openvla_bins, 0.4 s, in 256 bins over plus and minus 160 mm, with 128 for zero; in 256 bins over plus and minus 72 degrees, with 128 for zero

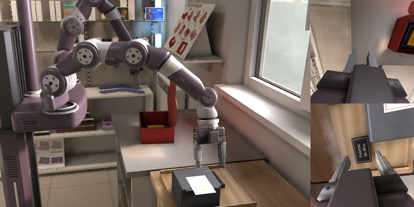R 185 202 1089, 6 100 6, -97 8 -23, 73. L -90 -89 1666, 17 93 32, 7 31 -95, 30. Base. Camera 598, 1 -95 -31

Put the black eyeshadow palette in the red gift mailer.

129 153 133 128 128 128 197 128 128 128 128 128 128 80 128 128 128
